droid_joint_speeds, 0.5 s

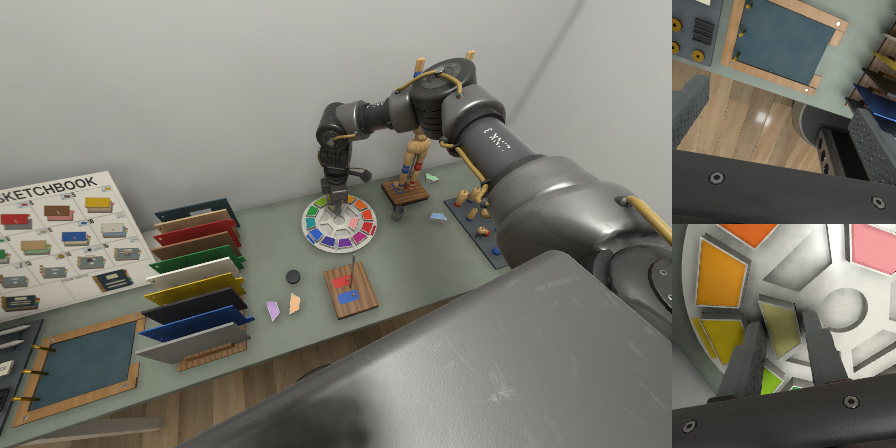R joints 90 23 -119 74 -62 7 68, 596 -255 32, 0 0 -100, -97 26 0, 30. L joints -29 136 22 111 -60 31 140, 456 440 309, 0 0 -100, 0 -100 0, 110. Torso joints 692. Base. Head -25 53. Camera 118 -31 639, 54 -25 -80, -42 -91 0

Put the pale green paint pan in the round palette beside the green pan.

[0.11, 0.59, 0.02, 0.79, 0.02, -0.25, 0.32, 0.69, 0.00, 0.00, 0.00, 0.00, 0.00, 0.00, 0.00, 0.00, 0.001, 0.000, 0.000, 0.000, 0.00, 0.00]
